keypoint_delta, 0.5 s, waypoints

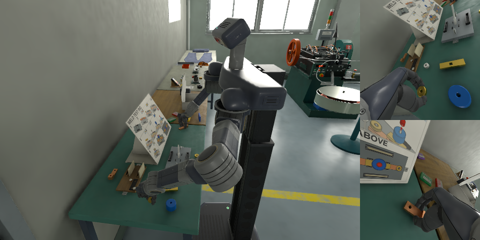R 13 789 1362, 6 100 6, -58 -1 82, 18, tips 15 28 124, 24 62 126, 6 62 125, -10 40 64, -21 39 58. L -143 741 631, 0 100 0, 56 0 -83, 20, tips 15 -29 124, 24 -65 125, 6 -64 125, -10 -44 55, -22 -42 51. Base. Camera 805, -1 47 88, 100 2 0

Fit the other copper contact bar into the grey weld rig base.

R490479492494500510511501486t502522493i498487496m500490496r500500495l500501496 L499500500494499513510499488t502480493i499510497m500508497r500500500l501501501 B500500499
